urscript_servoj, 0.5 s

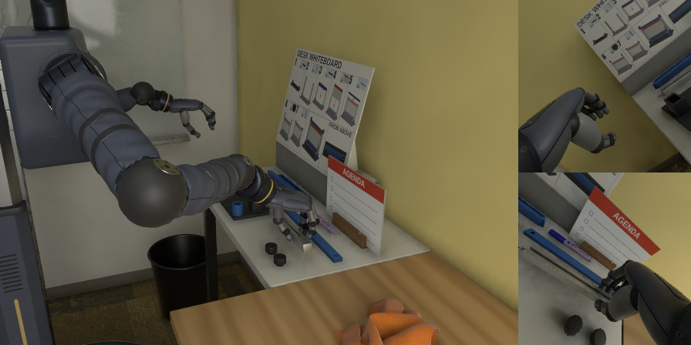R joints 29 74 -58 125 14 -54 74, 482 -312 51, 20 -1 -98, 98 -4 20, 15, tips 15 30 124, 21 60 126, 5 60 125, -13 59 122, -28 56 109. L joints -18 44 10 135 27 -49 22, 467 303 126, 45 -6 -89, -88 13 -46, 35, tips 15 -22 124, 21 -72 125, 4 -72 125, -12 -73 122, -27 -75 109. Torso joints 688. Camera 19 -1165 571, 37 85 -36, 92 -40 0
servoj([0.5140, 1.2901, -1.0069, 2.1831, 0.2518, -0.9342, 1.2859]) # right
rq_move(216) # right
set_thumb([0.015, 0.030, 0.124]) # right
set_index([0.021, 0.060, 0.126]) # right
set_middle([0.005, 0.060, 0.125]) # right
set_ring([-0.013, 0.059, 0.122]) # right
set_little([-0.028, 0.056, 0.109]) # right
servoj([-0.3151, 0.7693, 0.1667, 2.3519, 0.4782, -0.8539, 0.3776]) # left
rq_move(161) # left
set_thumb([0.015, -0.022, 0.124]) # left
set_index([0.021, -0.072, 0.125]) # left
set_middle([0.004, -0.072, 0.125]) # left
set_ring([-0.012, -0.073, 0.122]) # left
set_little([-0.027, -0.075, 0.109]) # left
set_torso([0.688])

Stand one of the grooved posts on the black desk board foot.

servoj([0.5516, 1.3524, -1.0124, 2.1805, 0.3775, -0.7884, 1.1394]) # right
rq_move(255) # right
set_thumb([0.018, 0.059, 0.112]) # right
set_index([0.020, 0.044, 0.120]) # right
set_middle([0.004, 0.054, 0.122]) # right
set_ring([-0.013, 0.056, 0.121]) # right
servoj([-0.3334, 0.8825, 0.1714, 2.3531, 0.6240, -0.7996, 0.3193]) # left
rq_move(160) # left
set_thumb([0.015, -0.021, 0.124]) # left
